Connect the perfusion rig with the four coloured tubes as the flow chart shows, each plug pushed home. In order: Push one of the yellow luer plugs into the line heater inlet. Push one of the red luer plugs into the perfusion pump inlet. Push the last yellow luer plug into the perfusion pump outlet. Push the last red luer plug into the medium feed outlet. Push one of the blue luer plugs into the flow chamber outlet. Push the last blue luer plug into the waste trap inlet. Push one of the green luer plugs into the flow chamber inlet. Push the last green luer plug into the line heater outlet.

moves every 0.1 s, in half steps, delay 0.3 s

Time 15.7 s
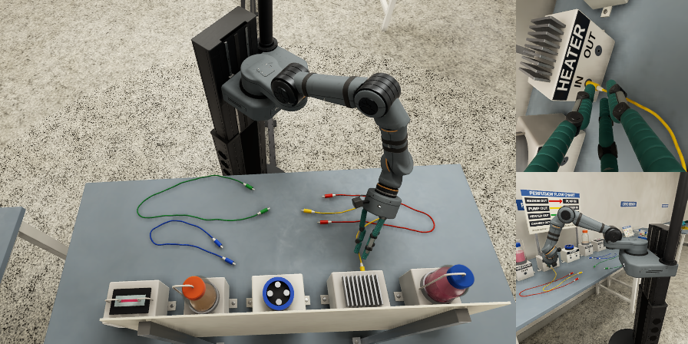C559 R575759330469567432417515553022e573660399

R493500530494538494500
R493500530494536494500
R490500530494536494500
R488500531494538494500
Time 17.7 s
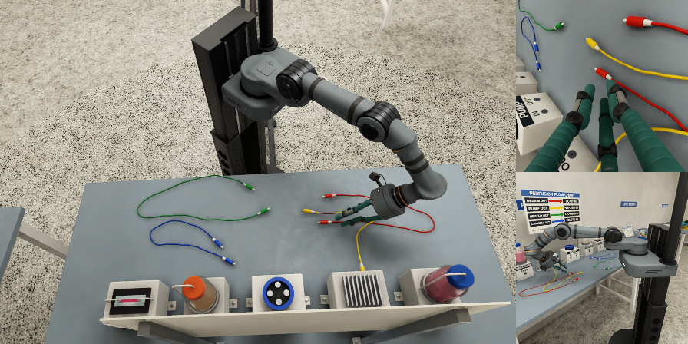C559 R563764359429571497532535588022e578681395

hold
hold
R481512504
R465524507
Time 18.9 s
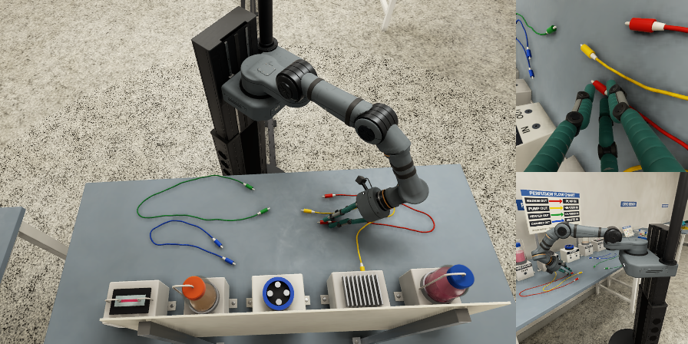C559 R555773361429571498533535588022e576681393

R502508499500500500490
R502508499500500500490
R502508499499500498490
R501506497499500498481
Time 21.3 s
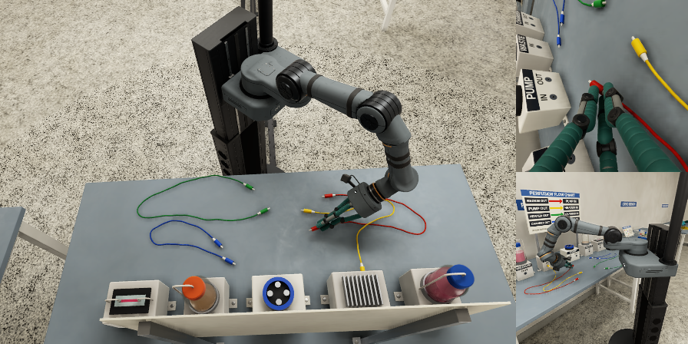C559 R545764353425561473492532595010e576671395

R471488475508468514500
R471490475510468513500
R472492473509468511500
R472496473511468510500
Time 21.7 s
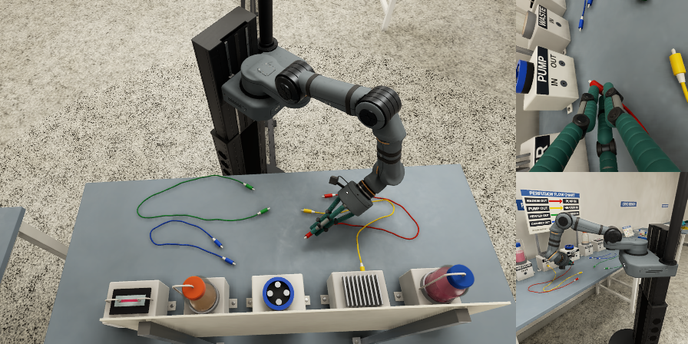C559 R539761348429556458465524591010e574667395

R473498472511468510500
R472500473512468512500
R472504473513468511500
R471504475512468509500
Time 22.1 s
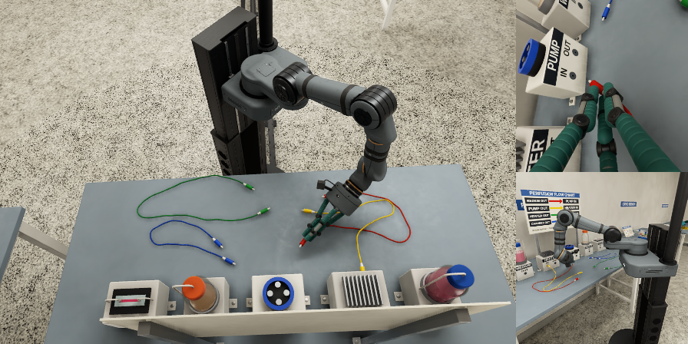C559 R533760342436554445442514581010e570663393

R469506476512468509500
R469506479512466509500
R469508479513466506500
R469510479513468506500
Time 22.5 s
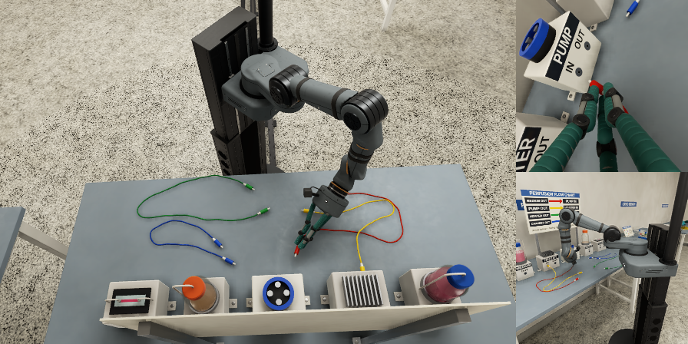C559 R526761336447555436424502565010e562661388

R472508477511470507500
R477508474510472505500
R484508470507480503500
R490506471503490501500
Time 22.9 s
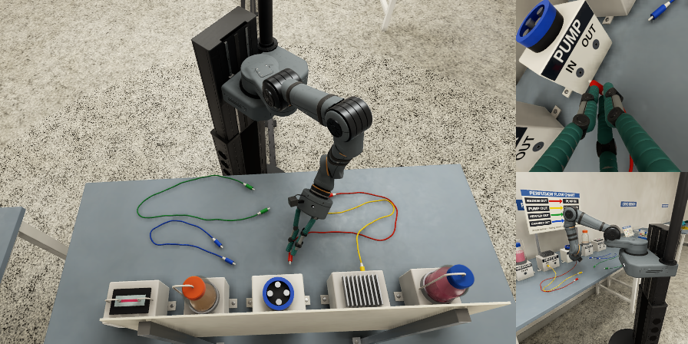C559 R520763331460560430410491544010e552660381

R496504479502496499500
R502500487
R501500495
R499500498
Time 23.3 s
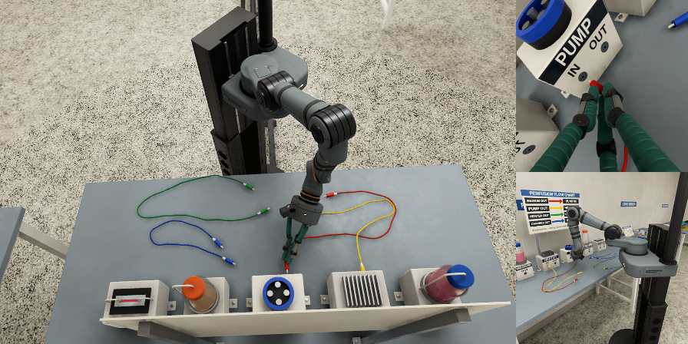C559 R517764326468562428406488532010e542660376

hold
hold
R500500493
R502500487
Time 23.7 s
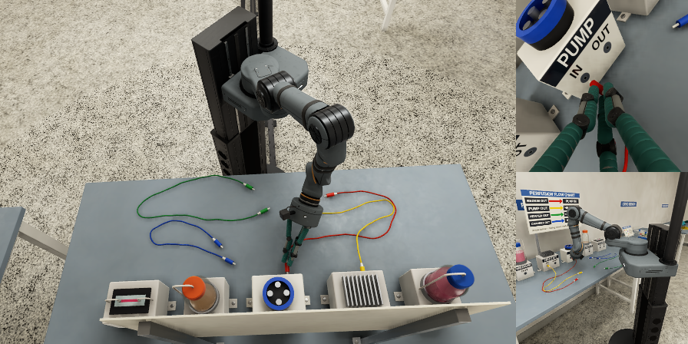C559 R517764324468562428406488531010e540659375

R501500486
R500500488
R500500488498500501500
R500498488
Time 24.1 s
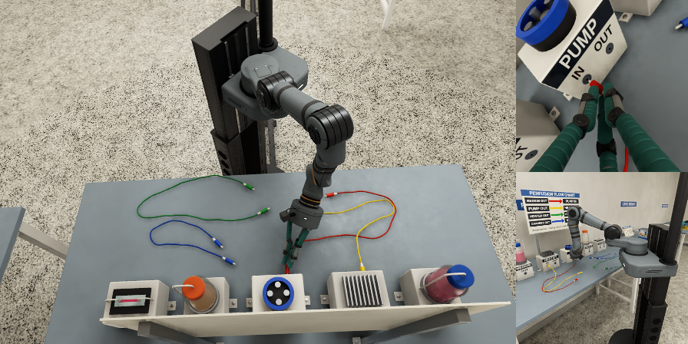C559 R517764323468562428406488531010e540659375

R501498486497498499500
R501498483495498499500
R501498486
hold
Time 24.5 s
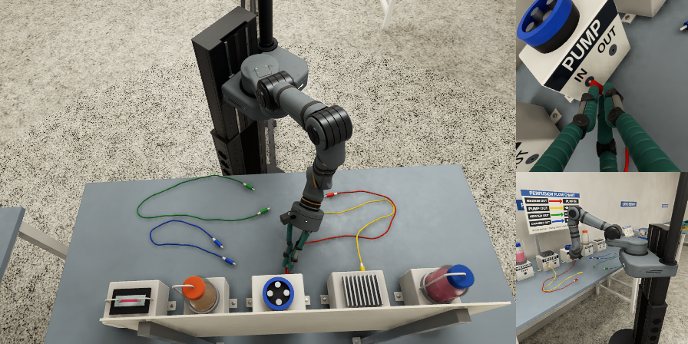C559 R517764321468562428406488531010e539660375

hold
R502498476
R501496467495498499500
R502496468
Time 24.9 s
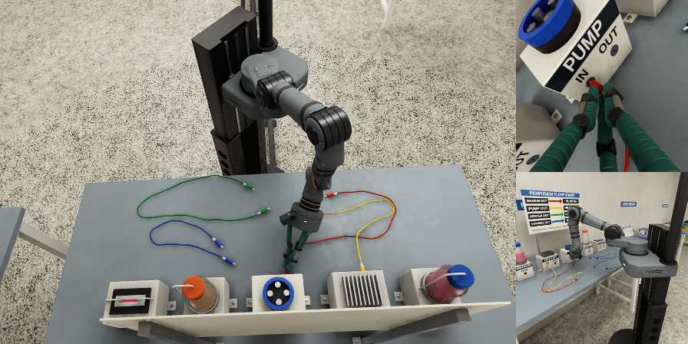C559 R517764320469562428406488531010e539660374

hold
R502498480
R500498488496500500500
R501498497500500500500
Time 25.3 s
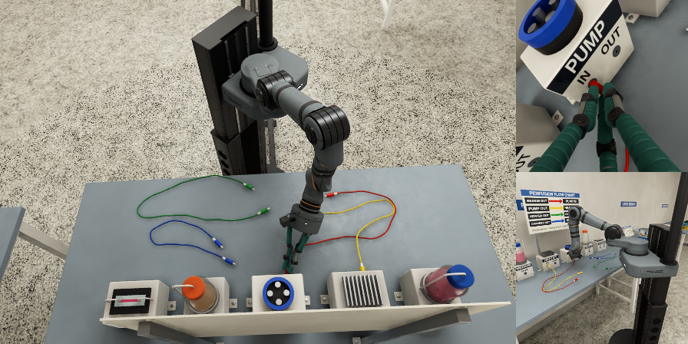C559 R517764319469562428406488531010e538660374

R499500503503502501500
R499500503
hold
hold
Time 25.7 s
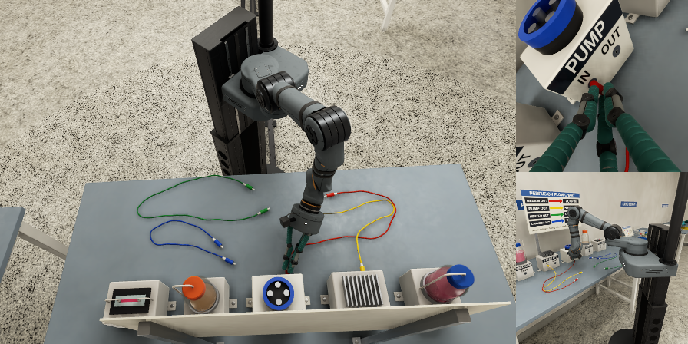C559 R517764319469563429406488531010e538659374

R498500504500500500512
hold
R499500503
hold
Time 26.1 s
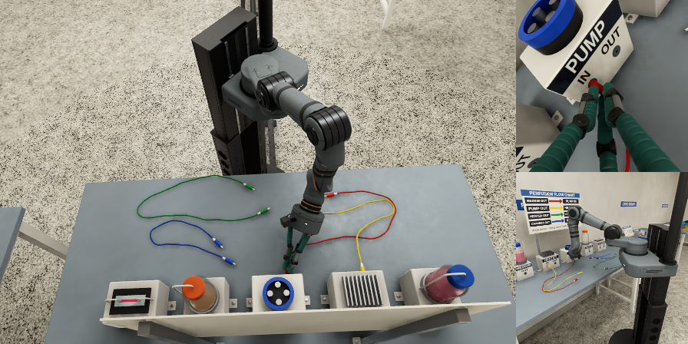C559 R517764319468562429406488532011e538659374

R505494501
R511484507
R520478521506502506500
R530476538511506514500
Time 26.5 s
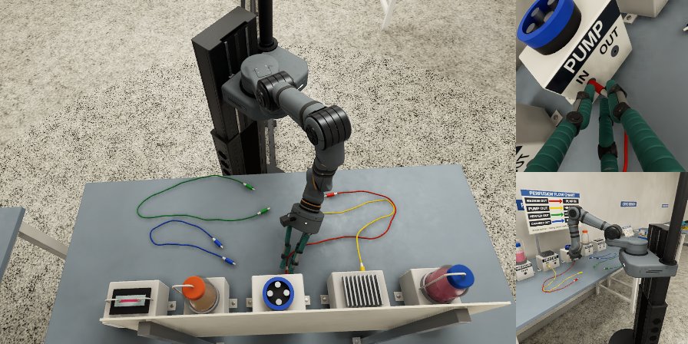C559 R517764319468563429406488532022e538659374

R537484550516508518500
R540498555522510521500
R539506556526512524500
R541506559528512523500
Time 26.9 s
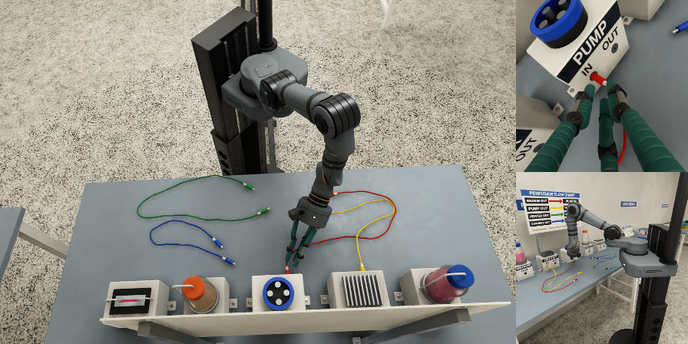C559 R522760325462564433408480533022e544654379

R543504563529512520500
R542502566529512517500
R538502563533514515500
R536502560535514511500
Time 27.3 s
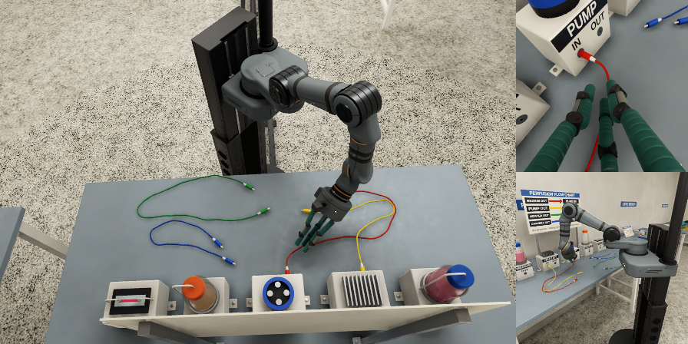C559 R530760338446567449416458534022e557654388

R534504556536512509500
R533504557535512507500
R534502559534512505500
R536500560535510504500
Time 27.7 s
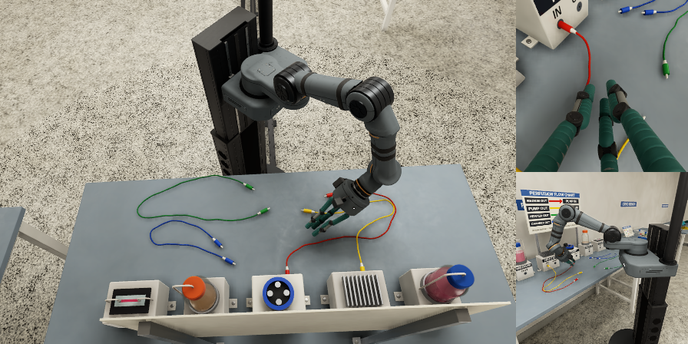C559 R539760351435571472424442530022e566657393

R534500556535510504500
R529504552532508502500
R515512540524506502500
R498522524515504502500
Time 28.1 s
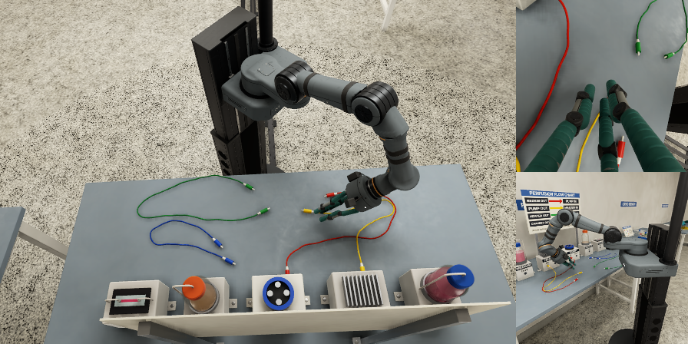C559 R547761364431572496429433519022e570662394

R492522510507502500500
hold
hold
hold
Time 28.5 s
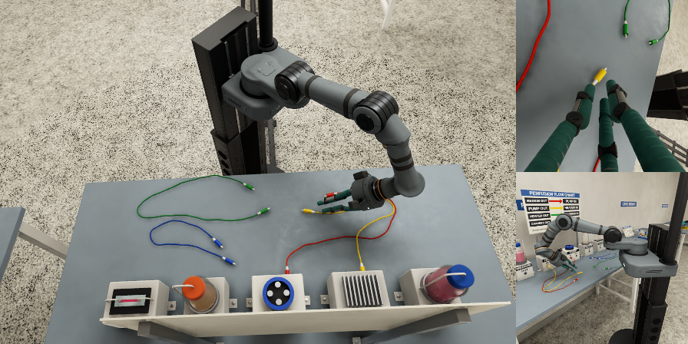C559 R550763372430571510430429512022e572669393

hold
R480512498500502500500
R463524497
R460530496502502499500
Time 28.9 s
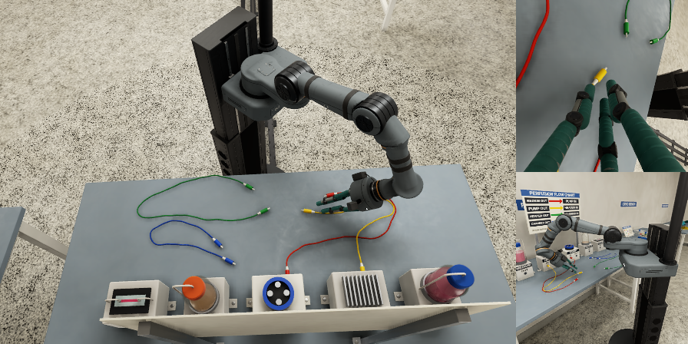C559 R549765372430571511430429511022e572669392

R470530497
R484526500
R496520500
R502514499
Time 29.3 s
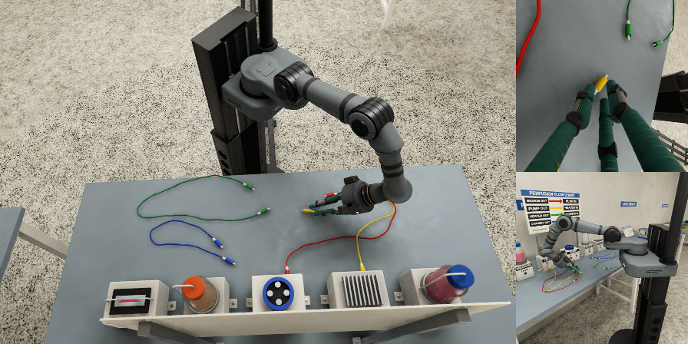C559 R543769371430571512430429512022e569671390

R502508499
hold
R502508499500500500500
hold
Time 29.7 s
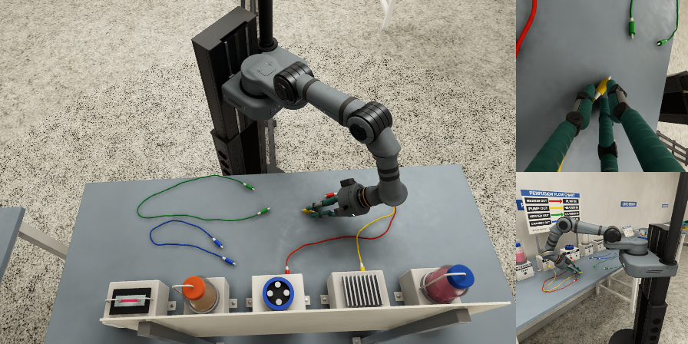C559 R541773371430571512430429512022e569673388

hold
R501508497499500498487
hold
hold
hold
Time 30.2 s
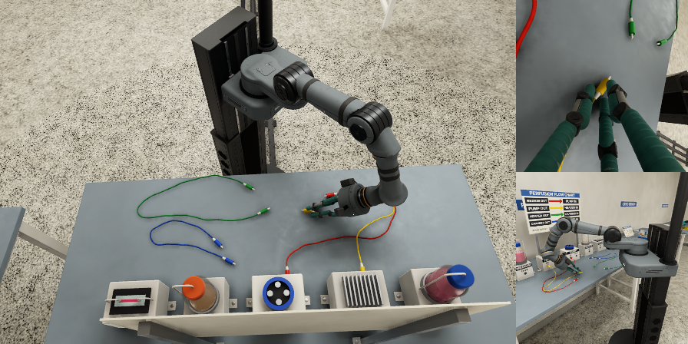C559 R541773371430570512431429512022e569674388

R498504497500500500500
R498504497
hold
hold
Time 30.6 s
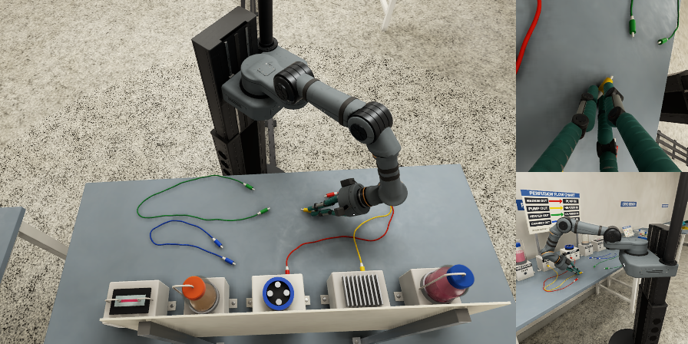C559 R541774372430571512430429512011e569674388

R496488498500498500489
R495476496502494503500
R490470495506484506500
R487472489509476506500
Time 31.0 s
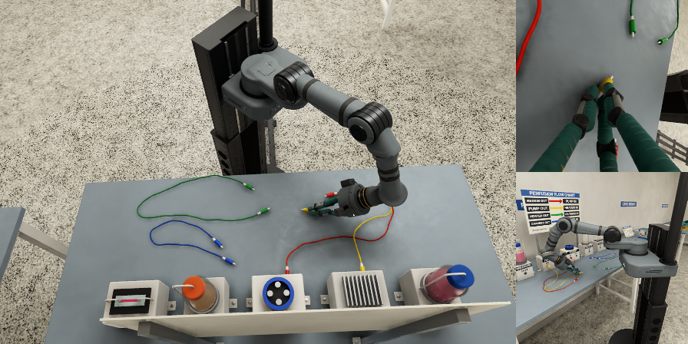C559 R541773371430571512430429512011e569674388

R482478485510470508500
R477484481510466513500
R474488481510464513500
R477490481510466513500
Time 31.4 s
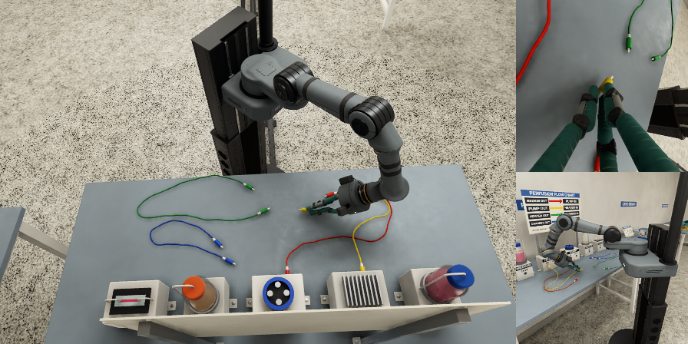C559 R539767370426568506432426499010e569670390

R477490481512466512500
R474490481512466512500
R474488481509464511500
R474488481509466511500
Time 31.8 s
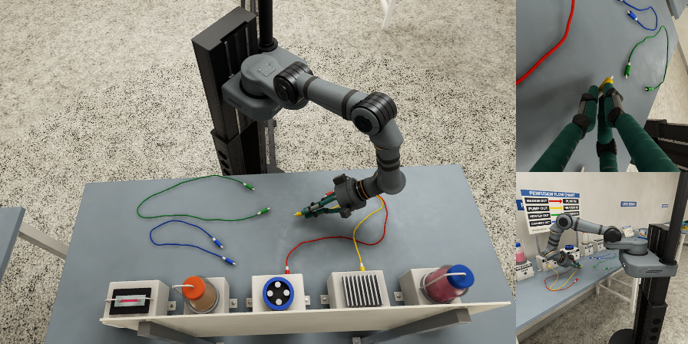C559 R533765365421561491442422477010e571668392

R475488478512466512500
R473488474512466512500
R472488473511466510500
R471490471511466510500
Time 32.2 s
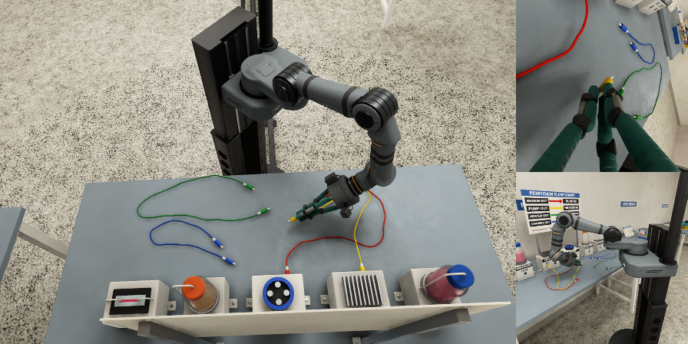C559 R528762361421556475458420457010e571666393

R470492467511466510500
R470496462512466509500
R469498460513466511500
R466500460513466511500
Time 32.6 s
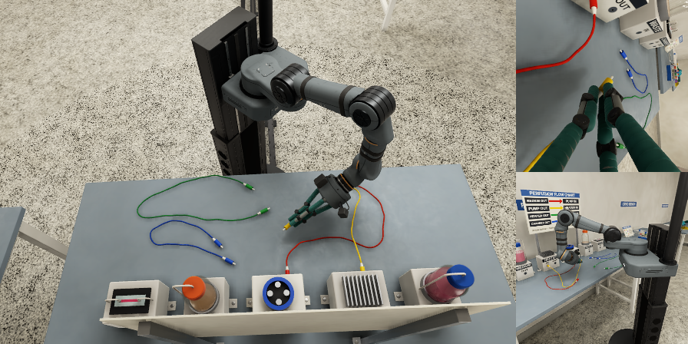C559 R522760355425553461475422443010e569663392

R467502457512466509500
R467504457512466509500
R465506458513466511500
R464508461513466511500
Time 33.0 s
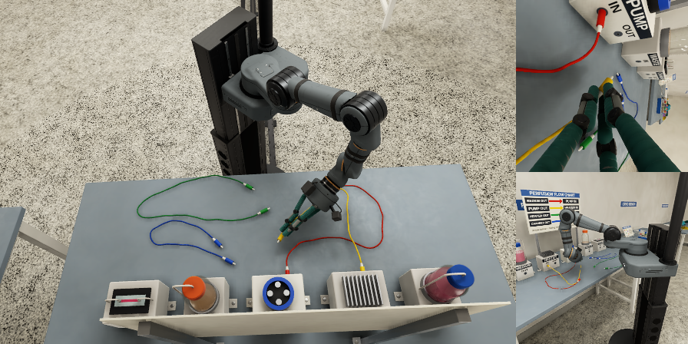C559 R514760346434552446500428430010e562662387

R466510462512466509500
R464510463512466509500
R467512461510468508500
R473512460509472506500
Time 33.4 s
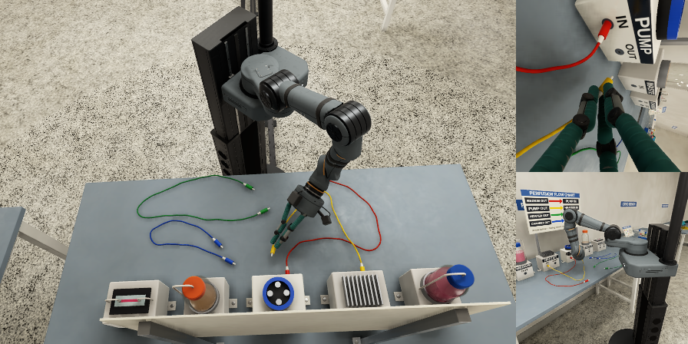C559 R507761337445554436524437426010e551662380

R482510462506480506500
R491506466502488503500
R497502476501494502500
R500500488
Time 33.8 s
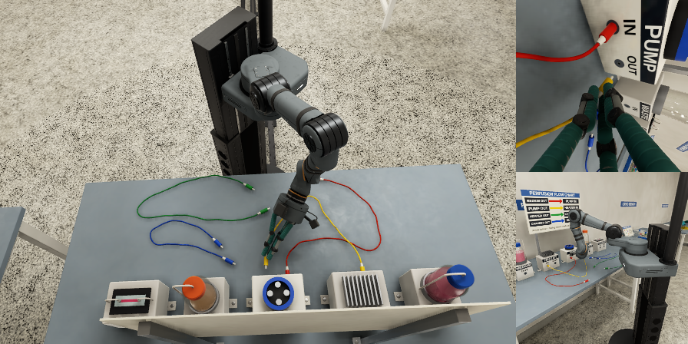C559 R500764328457556430543444429010e537664373

R500500496
hold
hold
hold
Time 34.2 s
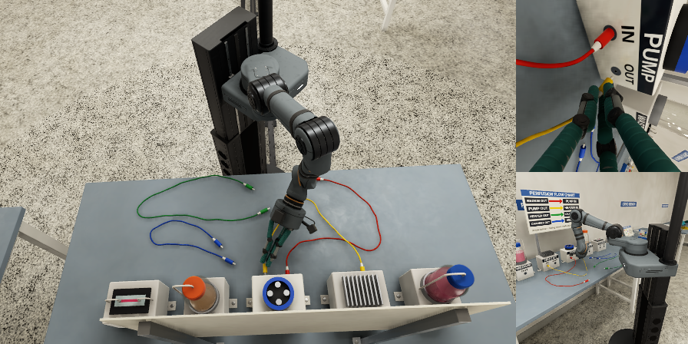C559 R500765324459557428547446430010e532664371

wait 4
R502500492
R504500484
R502500485
R502500487
R501500490
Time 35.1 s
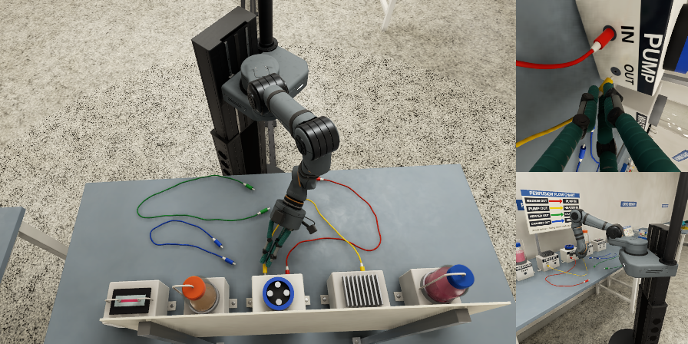C559 R500765323459557428547445430010e532664370

R500500488497498499500
R502500485
R503500482496498498500
R502500485497498499500
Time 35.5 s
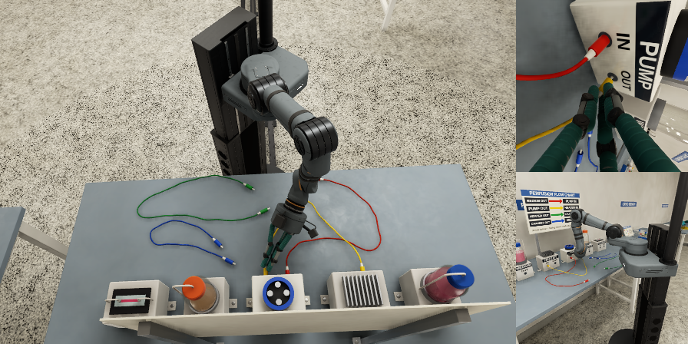C559 R500765320459557428547446430010e531664370

hold
hold
hold
hold
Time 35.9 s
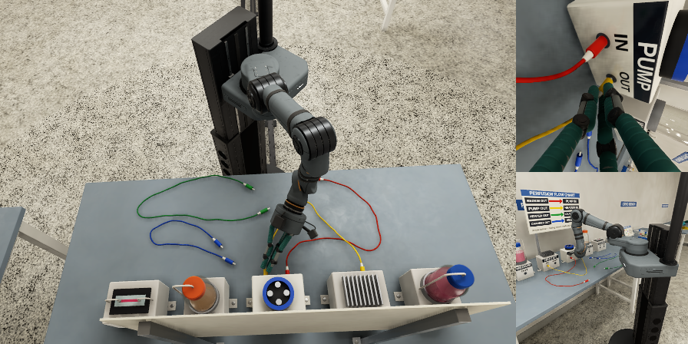C559 R500765320460556428547445431010e530664370

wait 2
R503500475495498499500
R504500465
R505498466
R504500472
R503500482496496500500
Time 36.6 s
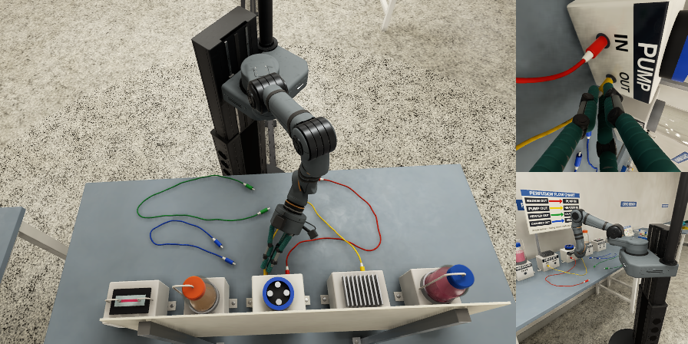C559 R500765319460556428547445431010e530665370

R503500489497498499500
R502500496500500500500
R501500502502502499500
R500500504
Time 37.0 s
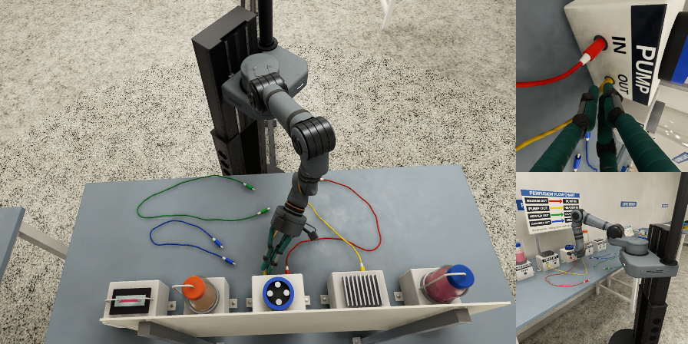C559 R500765318460556428547445431010e530664369

hold
hold
R500500504501500502500
hold
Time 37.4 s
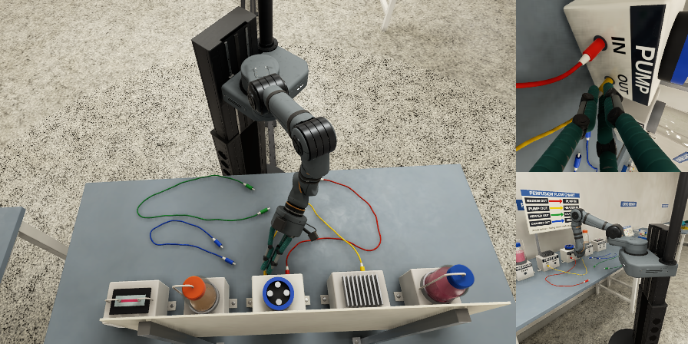C559 R500765318459557429546445430010e530664370

hold
hold
hold
hold
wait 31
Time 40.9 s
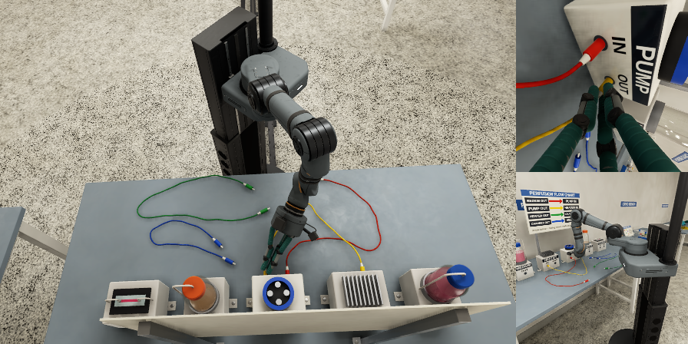C559 R500765318459556428547445430010e530664370

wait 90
R500502504502500499512
hold
hold
hold
hold
R505492504500502500500
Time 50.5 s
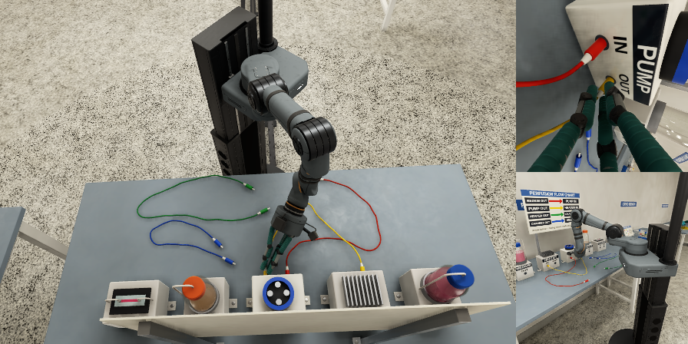C559 R500765319459557429546446430018e530664370

R511482510
R523476526496510498500
R532472546492520495500
R540478558491528494500
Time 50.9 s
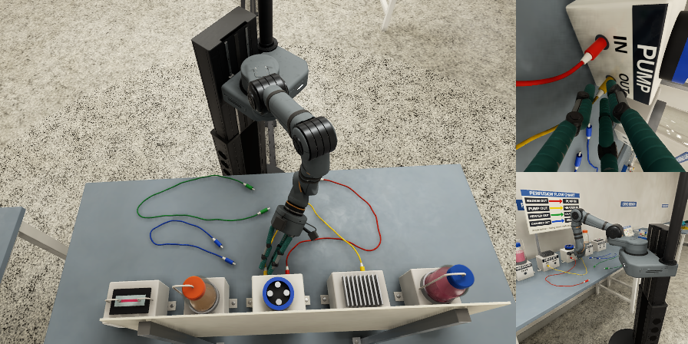C559 R500764319459557429546446430022e531663370

R536486560491534494500
R534494559489536493500
R535498558488536491500
R538500559488536491500
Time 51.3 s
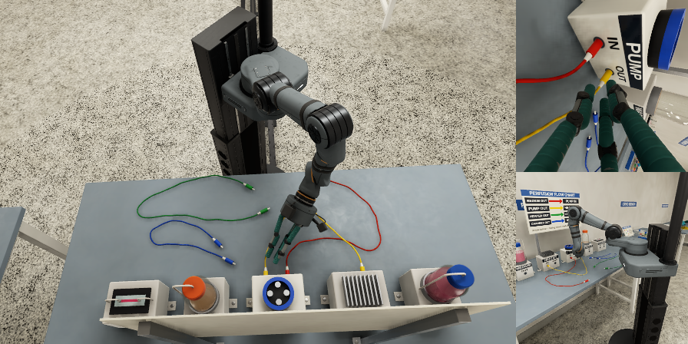C559 R507759328452556432535441427022e542659377

R541502559488536491500
R544502560487534489500
R545502559486534488500
R545502559487534489500
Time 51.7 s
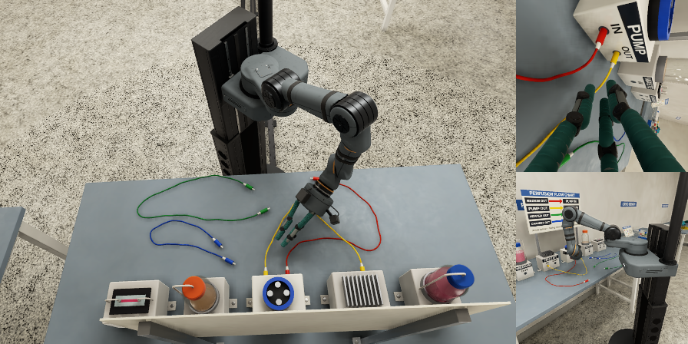C559 R514758340439554442511433427022e557659385

R548502560487534489500
R548504560486534488500
R544504557487532487500
R540504558488532488500
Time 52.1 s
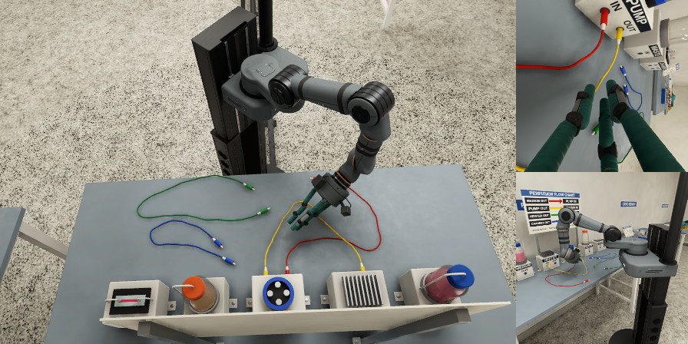C559 R524758353430553453487425435022e569661394

R540504558488534488500
R541506559488534488500
R541504557490534487500
R541502557490534487500
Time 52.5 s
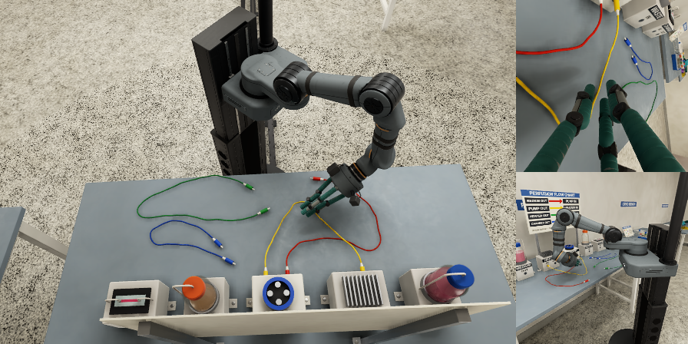C559 R534759367425556465466421449022e576661402

R542502558490536487500
R544502560491536489500
R548502560491534489500
R550502559491534489500
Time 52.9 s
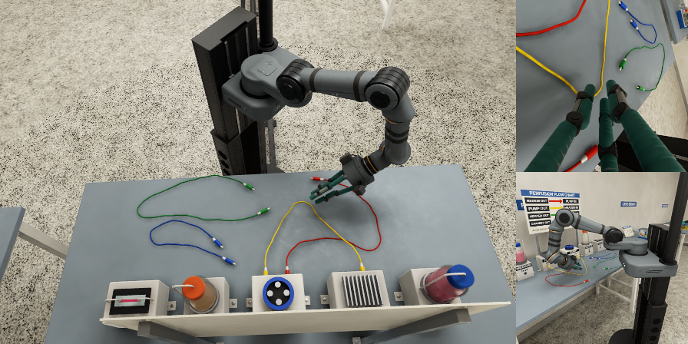C559 R543760380423560480448421467022e581661407

R551502560492536491500
R543504556492534491500
R537510550493530492500
R522516536496524493500
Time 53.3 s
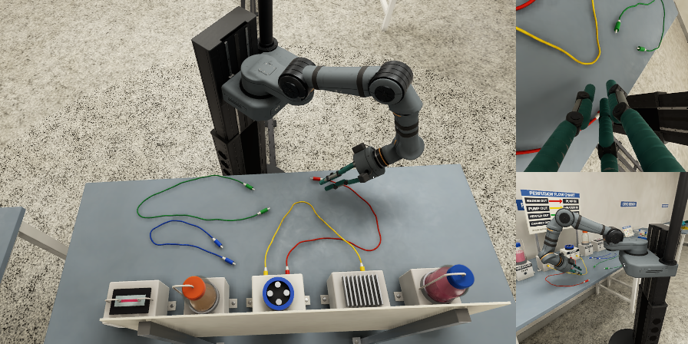C559 R552760391424565493436424486022e584661411

R505522520497516495500
R496518509
hold
R500502500502500499500
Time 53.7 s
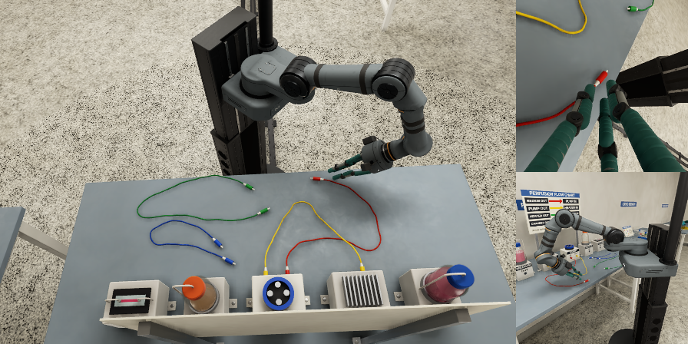C559 R562762404429570508431428508022e586661414

hold
hold
R485508498
R463520497
